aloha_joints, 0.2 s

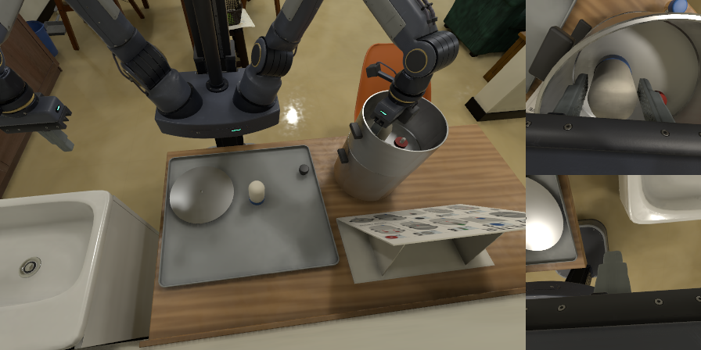R joints -40 7 -48 94 -15 79 -5, 398 -319 290, 0 0 -100, 0 -100 0, 0. L joints 12 11 -16 89 -15 72 8, 392 449 235, -1 -1 -100, -54 84 0, 59. Torso joints 519. Base. Camera 784 89 735, -50 6 -86, 11 99 1
[0.213, 0.192, -0.285, 1.546, -0.264, 1.265, 0.148, 0.54, -0.690, 0.123, -0.831, 1.639, -0.262, 1.377, -0.094, 0.00, 0.519, 0.000, 0.000, 0.000]

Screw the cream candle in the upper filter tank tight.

[0.167, 0.195, -0.340, 1.545, -0.251, 1.263, 0.642, 0.54, -0.690, 0.123, -0.831, 1.639, -0.262, 1.377, -0.094, 0.00, 0.519, 0.000, 0.000, 0.000]
